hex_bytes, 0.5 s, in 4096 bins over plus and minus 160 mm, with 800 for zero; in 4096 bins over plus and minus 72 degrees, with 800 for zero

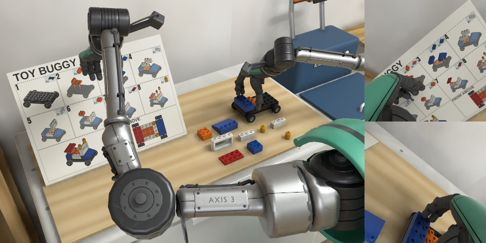R 183 670 978, -1 100 0, -46 0 89, 75, tips 15 2 124, 24 92 125, 7 92 125, -10 41 60, -22 40 55. L -174 475 757, 0 100 0, 47 0 -88, 96, tips 15 12 123, 21 -106 124, 4 -106 125, -13 -107 122, -28 -104 102. Base. Camera 759, -2 61 79, 100 3 0

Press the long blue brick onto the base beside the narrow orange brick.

7FE72187E8037F88003DF7FF80D8008008008008008008008017E683A7FD7EE83D800800800800800800000800800800800800800800800800800800800800800800800800800
